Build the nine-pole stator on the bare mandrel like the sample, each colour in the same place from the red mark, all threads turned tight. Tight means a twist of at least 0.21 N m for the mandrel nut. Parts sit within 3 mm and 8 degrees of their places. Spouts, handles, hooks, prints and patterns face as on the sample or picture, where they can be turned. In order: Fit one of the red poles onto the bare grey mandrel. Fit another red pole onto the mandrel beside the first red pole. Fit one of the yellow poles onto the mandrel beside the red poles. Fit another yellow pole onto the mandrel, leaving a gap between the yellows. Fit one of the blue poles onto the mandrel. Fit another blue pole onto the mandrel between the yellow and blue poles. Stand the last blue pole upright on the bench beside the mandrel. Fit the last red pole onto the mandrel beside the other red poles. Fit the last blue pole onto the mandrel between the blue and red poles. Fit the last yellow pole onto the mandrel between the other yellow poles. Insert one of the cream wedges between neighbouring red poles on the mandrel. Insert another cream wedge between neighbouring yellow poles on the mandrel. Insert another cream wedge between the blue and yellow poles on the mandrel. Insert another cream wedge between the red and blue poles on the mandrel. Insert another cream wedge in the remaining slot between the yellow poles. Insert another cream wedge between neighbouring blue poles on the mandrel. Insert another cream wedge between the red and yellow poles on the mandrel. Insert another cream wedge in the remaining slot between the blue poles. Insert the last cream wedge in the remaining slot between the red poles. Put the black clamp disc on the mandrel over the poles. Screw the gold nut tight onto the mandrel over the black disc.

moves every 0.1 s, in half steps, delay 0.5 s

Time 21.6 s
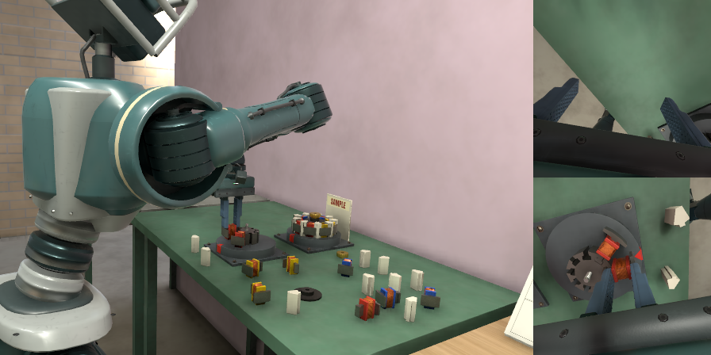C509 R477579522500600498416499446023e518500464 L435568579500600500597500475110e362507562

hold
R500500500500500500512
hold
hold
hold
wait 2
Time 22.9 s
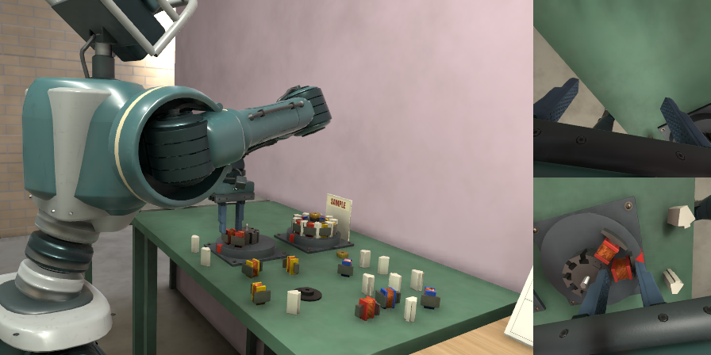C509 R477581522500600498416499446035e518502465 L435568579500600500597500475110e362507562

R545502400500488500500e554480416
R544510402501488502500e550490414
R535522417499488503500
R527528437500490500500
R515534463499494498500
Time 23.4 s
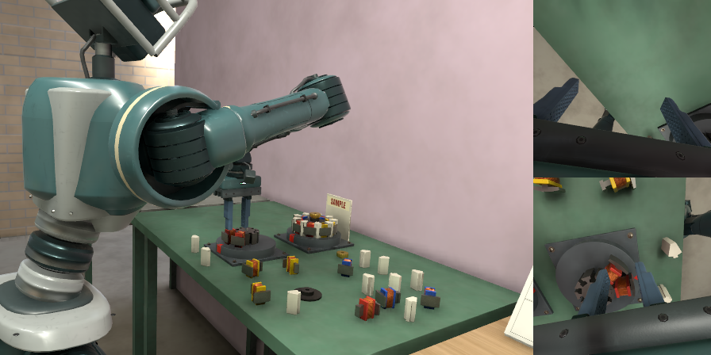C509 R483576509500600499419500441035e525497456 L435568579500600500597500475110e362507562

R507530485500496500500
R502518496
hold
hold
hold
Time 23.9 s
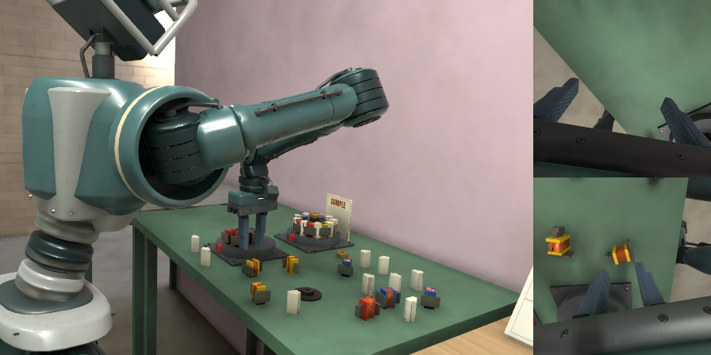C509 R493581487500600500426500433035e537495436 L435568579500600500597500475110e362507562

hold
hold
R499500503
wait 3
R503512501
R503524501
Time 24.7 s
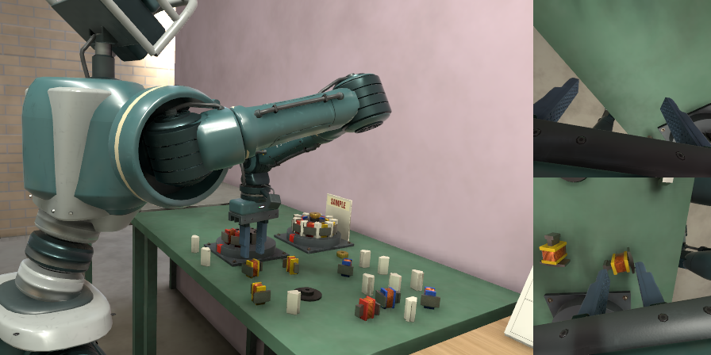C509 R493584486500600500427500432035e538497435 L435568579500600500597500475110e362507562

R501524502
R500518500
R502510499
hold
R500500500
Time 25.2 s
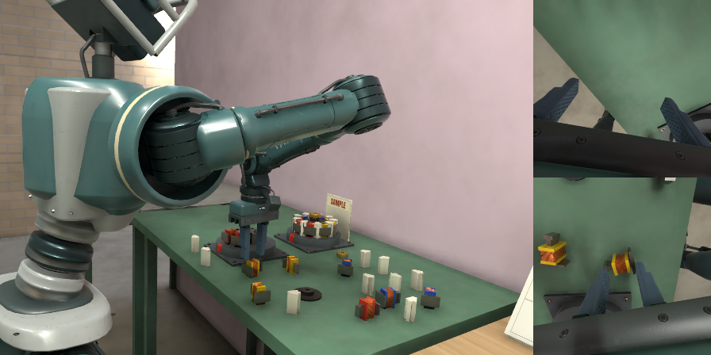C509 R494586487500600500427500432035e538498435 L435568579500600500597500475110e362507562

R500500500499498498465
hold
R500500500500500500500
hold
hold
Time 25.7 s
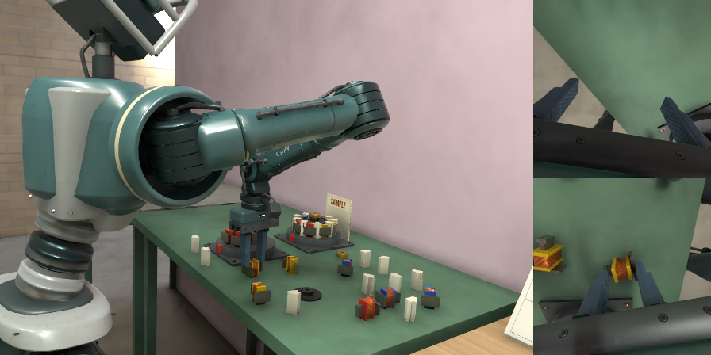C509 R494589487500600500427500432035e538501436 L435568579500600500597500475110e362507562

hold
R500486500498496501500
R499468503498486501500
R498450508500468500500
R499436516500450500500
R497436531500442500500
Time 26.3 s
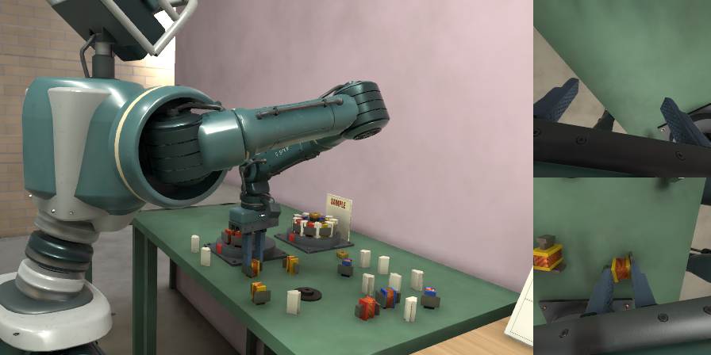C509 R494589487500600500427500432023e538501436 L435568579500600500597500475110e362507562

R498444546500438500500
R496458561499436498500e481490535
R496470571499436498500e478498545
R495484574500438500500e477510550
R495494574500438500500e475518552
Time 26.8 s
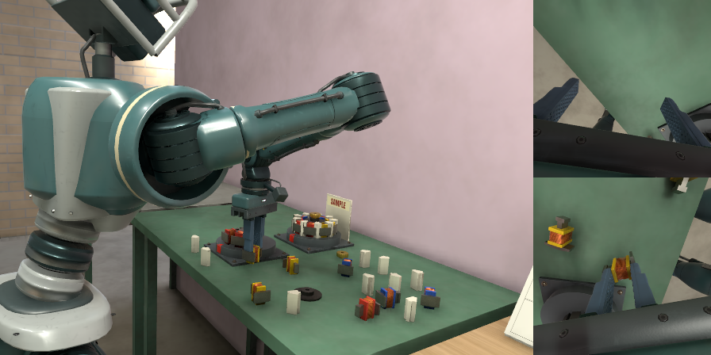C509 R494579488500600500445500416023e538496435 L435568579500600500597500475110e362507562

R496504568502440499500e475522549
R498512560502448499500e478524542
R498520536502468499500e487520526
R501522512500488500500e495514511
R500514500500496500500
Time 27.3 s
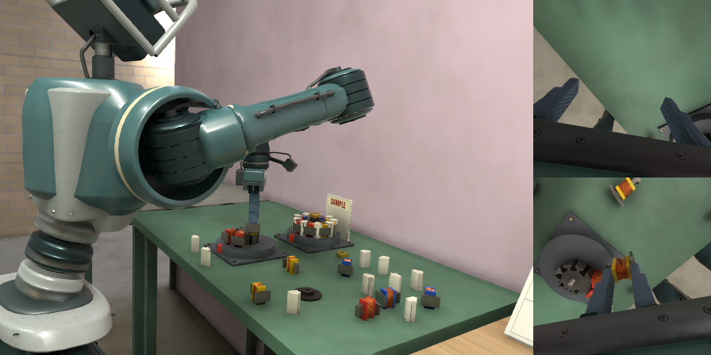C509 R493569505500600499501499400023e532495445 L435568579500600500597500475110e362507562

hold
R500500500
hold
hold
R500506500501500502500
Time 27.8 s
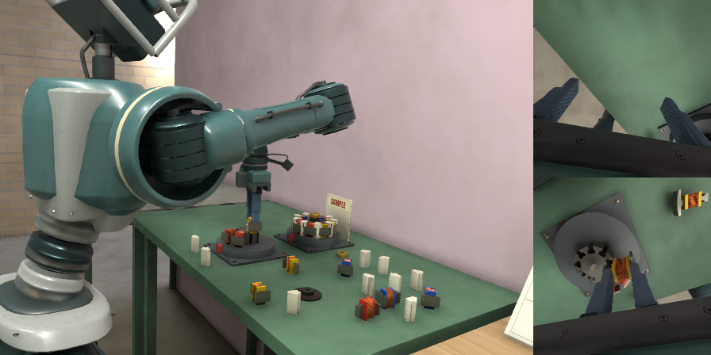C509 R492572518500600500538500407023e528501454 L435568579500600500597500475110e362508562

R500510500
R500512500
R500512500
R500514500
R500516500
